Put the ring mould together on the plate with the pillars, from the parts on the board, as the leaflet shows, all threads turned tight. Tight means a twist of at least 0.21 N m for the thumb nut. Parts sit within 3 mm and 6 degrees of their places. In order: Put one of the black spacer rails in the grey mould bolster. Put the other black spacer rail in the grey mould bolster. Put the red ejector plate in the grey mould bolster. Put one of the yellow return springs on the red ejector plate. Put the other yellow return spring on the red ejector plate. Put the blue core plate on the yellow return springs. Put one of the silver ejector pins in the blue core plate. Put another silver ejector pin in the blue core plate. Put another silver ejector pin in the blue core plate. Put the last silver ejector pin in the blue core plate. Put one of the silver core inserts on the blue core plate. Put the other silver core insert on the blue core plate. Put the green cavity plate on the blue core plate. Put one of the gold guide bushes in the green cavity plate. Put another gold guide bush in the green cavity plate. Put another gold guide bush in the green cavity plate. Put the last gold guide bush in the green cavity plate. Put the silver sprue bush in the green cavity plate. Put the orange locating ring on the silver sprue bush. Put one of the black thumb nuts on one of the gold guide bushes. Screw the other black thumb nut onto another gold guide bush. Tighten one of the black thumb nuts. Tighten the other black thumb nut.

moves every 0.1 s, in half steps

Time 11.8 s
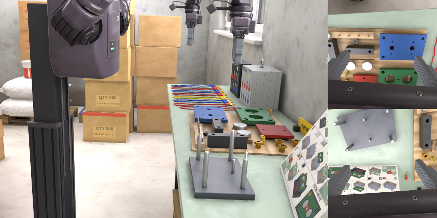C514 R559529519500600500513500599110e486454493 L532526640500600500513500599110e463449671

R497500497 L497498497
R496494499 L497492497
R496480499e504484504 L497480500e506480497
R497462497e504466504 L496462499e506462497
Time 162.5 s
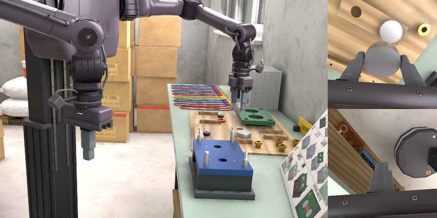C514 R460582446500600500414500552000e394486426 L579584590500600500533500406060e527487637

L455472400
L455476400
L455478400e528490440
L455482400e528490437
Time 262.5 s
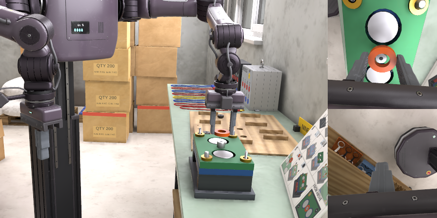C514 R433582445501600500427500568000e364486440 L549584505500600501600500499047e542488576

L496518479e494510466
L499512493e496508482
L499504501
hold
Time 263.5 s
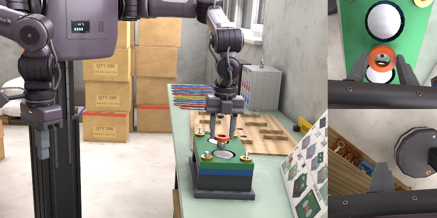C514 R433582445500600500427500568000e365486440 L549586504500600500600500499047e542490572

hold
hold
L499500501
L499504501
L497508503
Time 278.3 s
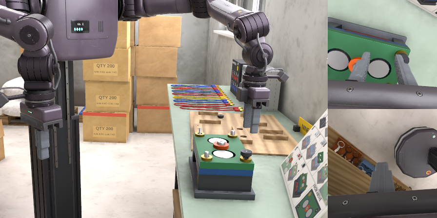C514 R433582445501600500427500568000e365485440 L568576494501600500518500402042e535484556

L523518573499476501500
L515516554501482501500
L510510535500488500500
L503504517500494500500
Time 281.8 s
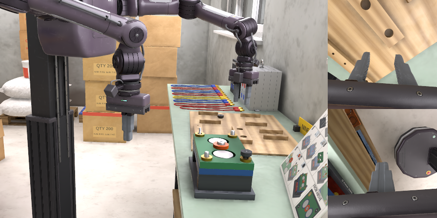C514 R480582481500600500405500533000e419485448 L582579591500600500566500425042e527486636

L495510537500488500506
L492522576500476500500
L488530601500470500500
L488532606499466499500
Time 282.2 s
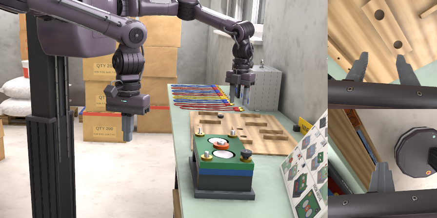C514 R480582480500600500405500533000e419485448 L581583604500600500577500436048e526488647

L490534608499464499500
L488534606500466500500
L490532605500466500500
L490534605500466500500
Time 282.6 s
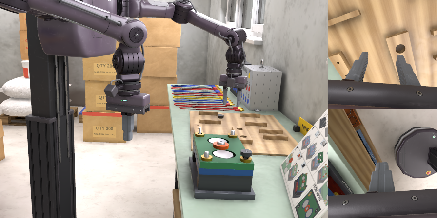C514 R480582481500600500405500533000e419485448 L580591627500600500591500458048e520492662

L490534605500466500500e483512537
L490532605500464500500
L490532605500464500500
L488532603500466500500
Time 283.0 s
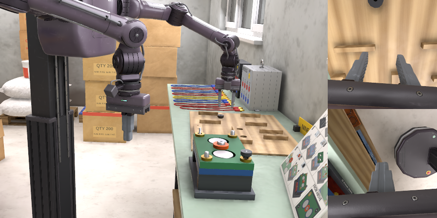C514 R480582481500600500405500533000e419485448 L578599650500600500599500484048e515495671

L490528593500470500500
L492524579500474500500
L494518558501480499500
L495510537501488499500
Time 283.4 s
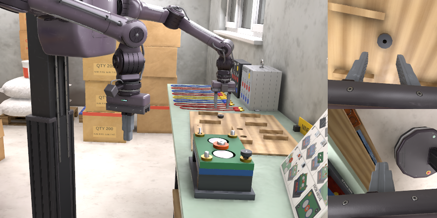C514 R480582481500600500405500533000e419485448 L577605668500600500600500504048e511498675

L496502518500494500500
hold
hold
hold
hold
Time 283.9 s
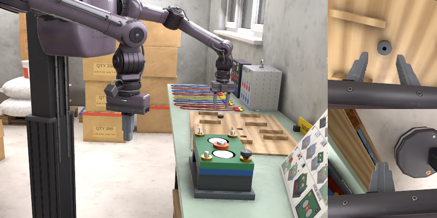C514 R480582481500600500405500533000e419485448 L576605670500600500600500507048e511498675

hold
L497498497
hold
L497498497
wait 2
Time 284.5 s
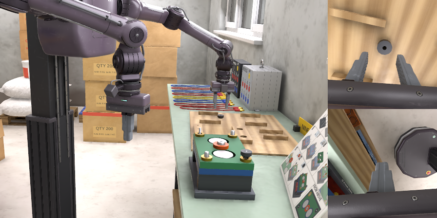C514 R480582481500600500405500533000e419485448 L576605670500600500600500507048e511498675

L500526503
L503554506
L501556504
L501538501
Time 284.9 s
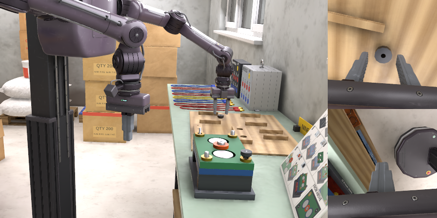C514 R480582481500600500405500533000e419485448 L577614671500600500600500507048e514504670

L497518500501500499500
hold
hold
L499496499500500500473
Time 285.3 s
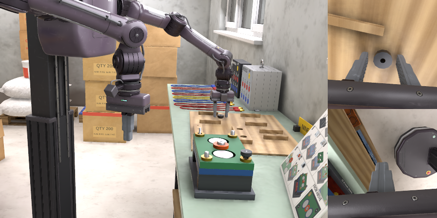C514 R480582481500600500405500533000e419485448 L577617671500600500600500507048e514506669

L499498499
hold
hold
hold
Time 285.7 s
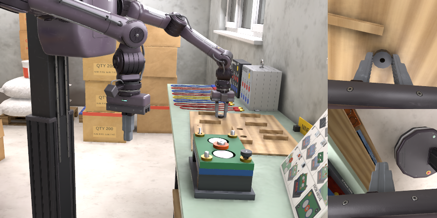C514 R480582481500600500405500533000e419485448 L577617671500600500600500507031e514506669

hold
hold
hold
L497460500
L497424497
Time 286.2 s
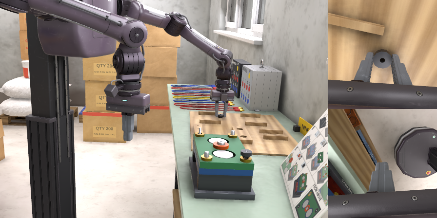C514 R480582481500600500405500533000e419485448 L578614671500600500600500507031e513504670

L491410489500498500500e486448531
L484418473500496500500
L470438437500490500500
L457460401500484500500
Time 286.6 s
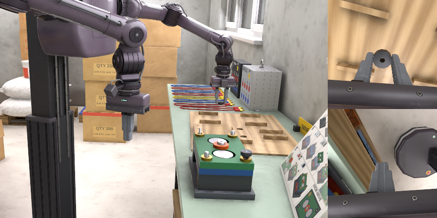C514 R480582481500600500405500533000e419485448 L574597664500600500599500511031e509494679

L452480383500482500500
L449492377499482501500
L446502378499482501500e518504479
L448508379500482500500e525504469
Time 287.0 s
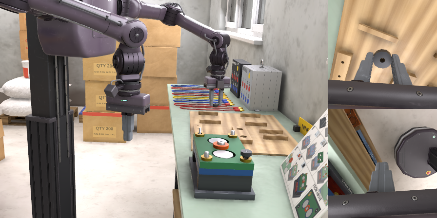C514 R480582481500600500405500533000e419485448 L564595638500600500597500524031e509494678

L448512382500482500500e532512459
L451512387499484501500e533518452
L457512404499486501500e529514456
L467510423499488499500
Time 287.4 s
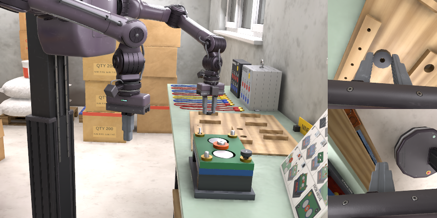C514 R480582481500600500405500533000e419485448 L554598616500600500594500535031e516497669

L475508445500490500500
L483504463500494500500
L490504482
hold
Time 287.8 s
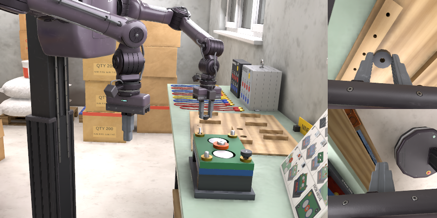C514 R480582480500600500405500533000e419486448 L550600605500600501592500540031e518499664

hold
hold
hold
hold
L499498504
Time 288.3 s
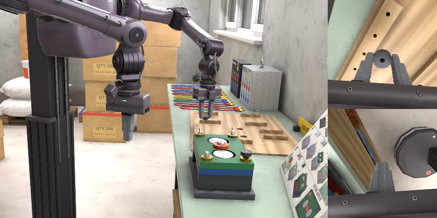C514 R480582481500600500405500533000e419486448 L550600605500600500592500540031e518499664

hold
hold
hold
B503499500
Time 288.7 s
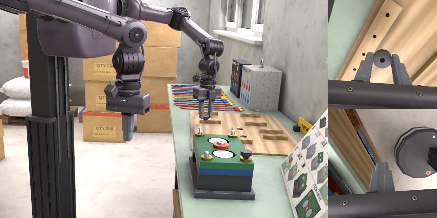C514 R480582481500600500405500533000e419486448 L550600605500600500592500540031e518499664

B512496500
B524492500
B532490499
B534489499
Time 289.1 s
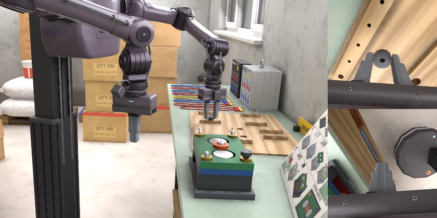C514 R487581475501600500405501533000e427486442 L557600600500600500592500540031e526499658

B528491499
L494496503 B517494500
hold
hold
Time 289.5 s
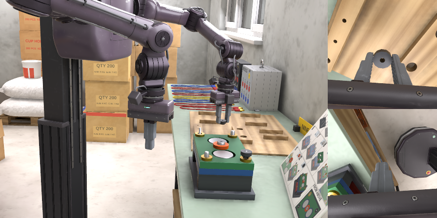C514 R495582468500600501406500533000e433486437 L565600593500600501592500540031e533499653

hold
hold
hold
hold
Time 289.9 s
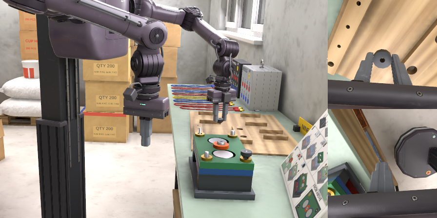C514 R493582470501600500405501533000e433486437 L564600595500600500592500540031e532499653

hold
hold
hold
hold
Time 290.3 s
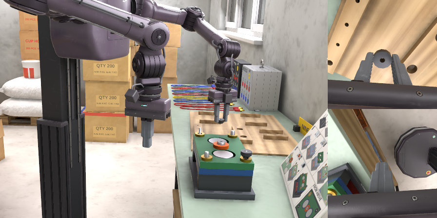C514 R494582470500600500406500533000e433486437 L564600594500600500592500540031e532499653

R524498504500466500540 L493490485500498500500
R551500508500432500540 L485482463500494500500
R561500509500420500540 L478474448500492500500
R558498509500418500540e565484513 L473468442500492500500
